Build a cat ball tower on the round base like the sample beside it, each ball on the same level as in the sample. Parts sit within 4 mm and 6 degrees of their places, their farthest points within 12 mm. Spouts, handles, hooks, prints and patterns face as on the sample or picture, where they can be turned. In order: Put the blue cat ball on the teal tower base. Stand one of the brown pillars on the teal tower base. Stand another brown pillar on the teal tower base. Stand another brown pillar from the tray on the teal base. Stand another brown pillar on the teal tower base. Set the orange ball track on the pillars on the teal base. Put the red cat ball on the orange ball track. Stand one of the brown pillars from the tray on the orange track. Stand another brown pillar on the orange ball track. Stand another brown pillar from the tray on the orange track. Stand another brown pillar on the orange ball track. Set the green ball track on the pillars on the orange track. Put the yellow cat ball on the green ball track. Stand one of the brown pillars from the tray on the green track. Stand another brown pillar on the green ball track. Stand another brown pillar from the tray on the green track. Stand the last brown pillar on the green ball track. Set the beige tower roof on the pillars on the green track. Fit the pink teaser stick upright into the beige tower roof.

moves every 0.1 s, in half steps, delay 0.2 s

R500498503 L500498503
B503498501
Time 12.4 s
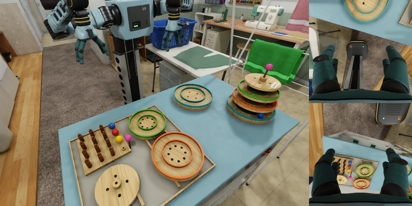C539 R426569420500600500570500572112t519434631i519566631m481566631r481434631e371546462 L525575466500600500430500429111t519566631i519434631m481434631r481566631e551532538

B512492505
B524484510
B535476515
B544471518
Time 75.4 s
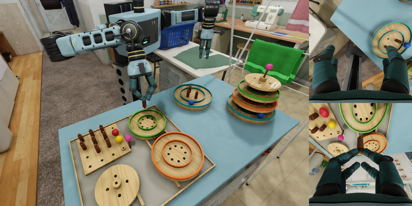C539 R491587361515591462593500537006t519489631i519511631m481508630r481492630e409551391 L572587470500600500478500403111t519566631i519434631m481434631r481566631e585548544

R595510589501452499500t500503499i500494498m500499500r500501500e588558467
R593510591501452499500t500503499i500495498m500501500r500499500e591552473
R595510592501452499500t500502499i500496498e597550479
R595510592500450500500i500497499m500501501r500499501e598536483
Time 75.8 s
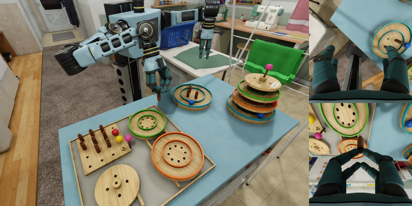C539 R507589376525591467579501561005t519489631i519511631m481507629r481493629e421561385 L572587470500600500478500403111t519566631i519434631m481434631r481566631e585548544

R595510592500450500500t500501500m500501501r500499501
R596510594500450500500
R597510595501450499500
R597512598500450497500t500502499i500497499m500501500r500499500
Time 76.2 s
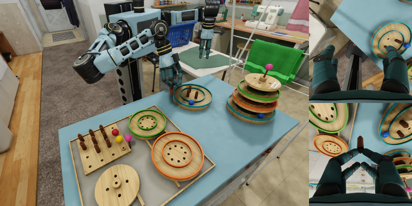C539 R523591391532591476559500581006t519489631i519511631m481508630r481492630e437568382 L572587470500600500478500403111t519566631i519434631m481434631r481566631e585548544

R599514599500452497500i500498499
R599520599500452497500
R599526599501454499500m500501500r500499500
R597536598501456499500
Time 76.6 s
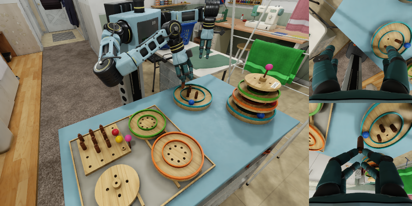C539 R539593406538591486535500594006t519489631i519511631m481509630r481491630e455572384 L573587470500600500478500403111t519566631i519434631m481434631r481566631e585548544

R589546589501460499500i500496499m500499500r500501500
R579556579500462497500t500502499
R561564560500468497500t500503499i500495498m500498499r500502499
R545570546500474497500
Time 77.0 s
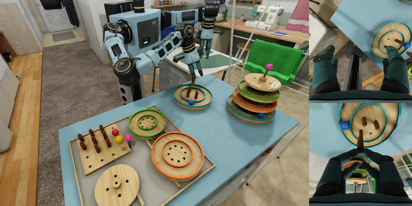C539 R556598422540592496510500599006t519489631i519512631m481510630r481490630e472575389 L573587470500600500478500403111t519566631i519434631m481434631r481566631e585548544

R526566527500484497500t500502500i500496499
R514560517
R506546506t500502499
R500534503500498500500i500497499m500501501r500499501
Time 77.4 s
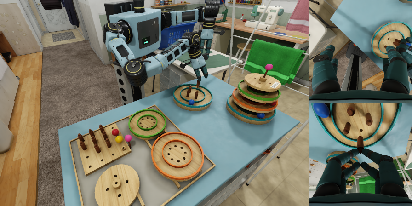C539 R565609431540591502494500600006t519489631i519511631m481508630r481492630e478579394 L573587470500600500478500403111t519566631i519434631m481434631r481566631e585548544

R499520499t500502499
R497510500500500500500i500498499m500502501r500498501
Rt500501500
hold
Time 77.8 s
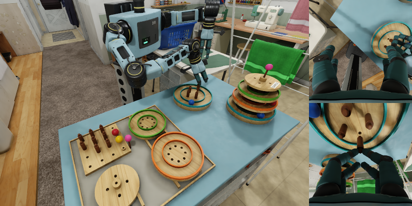C539 R566615432541591503492500600006t519489631i519511631m481509630r481492630e478582395 L573587470500600500478500403111t519566631i519434631m481434631r481566631e585548544

hold
hold
Rr500499500
R496500499
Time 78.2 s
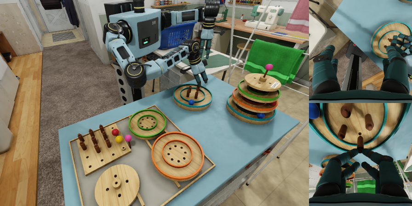C539 R566616432541591503493500600007t519488631i519511631m481510631r481491631e477582395 L573587470500600500478500403111t519566631i519434631m481434631r481566631e585548544

Rm500501500
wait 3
R499506499
R499514499t500502499m500499500r500501500
R499518499
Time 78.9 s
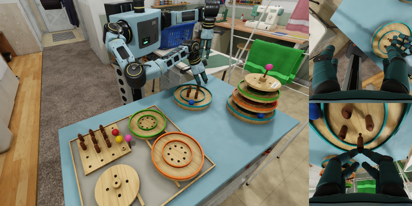C539 R565616432541591503493500600007t519488631i519511631m481510631r481490631e477582395 L573587470500600500478500403111t519566631i519434631m481434631r481566631e585548544

R499520501
R501520501i500497499
R501522501
R501522501
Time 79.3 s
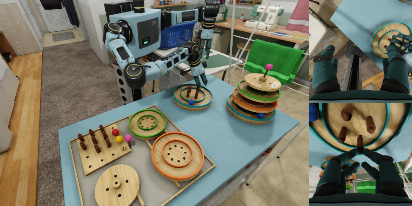C539 R565619432541591503493500600007t519489631i519511631m481510631r481490631e477583395 L573587470500600500478500403111t519566631i519434631m481434631r481566631e585548544

R501526501
R503528500t500502499i500496499m500498499r500502499
R503528500t500503499i500495498m500497498r500503498
R501524499t500505499i500493498m500495498r500505498
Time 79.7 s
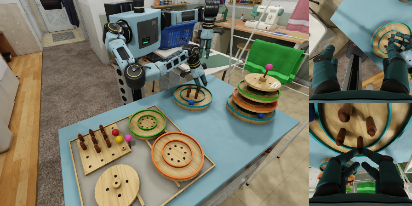C539 R566621432541591503493500600006t518489631i519511631m481510631r481491631e477584396 L572587471500600500478500403111t519566631i519434631m481434631r481566631e585548544

R500520497i500491497m500495498r500505498
hold
R499518499
R496506499
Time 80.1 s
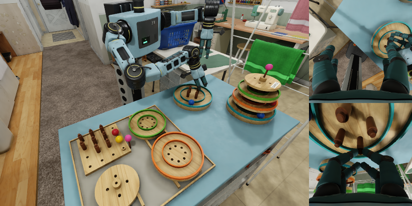C539 R566623432541591503493500600005t518489630i519511630m481507629r481493629e477585396 L572587471500600500478500403111t519566631i519434631m481434631r481566631e585548544

R493494498
R493492498
Rt501505498
Ri500491497
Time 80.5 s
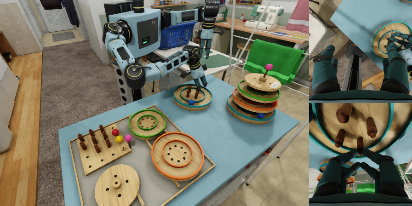C539 R566622432540592503493500600005t518489631i519511630m481507629r481493629e477585396 L573587470500600500478500403111t519566631i519434631m481434631r481566631e585549544

Rt500503499i500494498m500499500r500501500
Ri500495498m500500501r500500501
Rt500502499i500496498m500501500r500499500
Rt500501499i500498499
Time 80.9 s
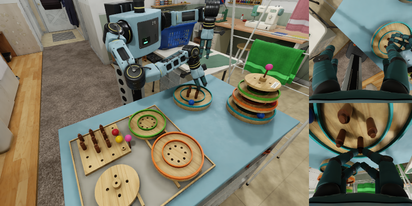C539 R566622432541591503493500600005t519489631i519511631m481507629r481493629e476585396 L573587470500600500478500403111t519566631i519434631m481434631r481566631e585548544

R497494500t500501500i500499500m500499499r500501499
R497484500t500498500i500502500m500501500r500499500
R496466499t500496500i500504500m500504500r500496500
R490458484t500489500i500511500m500511501r500489501
R479458461500500503500t500479500i500522500m500524501r500476501
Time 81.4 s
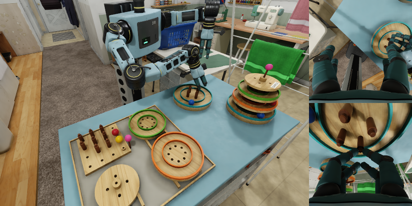C539 R566621432541591503493500600008t518488631i519512631m481508629r481492629e476584395 L573587470500600500478500403111t519566631i519434631m481434631r481566631e585548544

R466468430500500506500t500470500i500531500m500534502r500466502
R453478403500498508500t500464500i500537500m500540501r500460501
R444488385500498511500t500464498i500540497m500542498r500457498
R440494375500498514500t500475498i500529497r500469497
